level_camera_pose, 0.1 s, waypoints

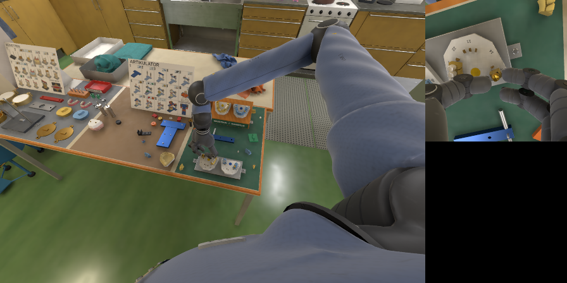R -46 734 487, -1 100 -1, -85 -1 53, 12, tips 0 -18 158, 15 17 160, -15 16 160. Base. Head -20 52. Camera 773, 0 79 61, 100 0 0
R488684372499600499415499553012t500500500i500500500m500500500 B500500500 E500500

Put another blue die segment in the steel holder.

R488682372499600499415499553012m500501501 E503500
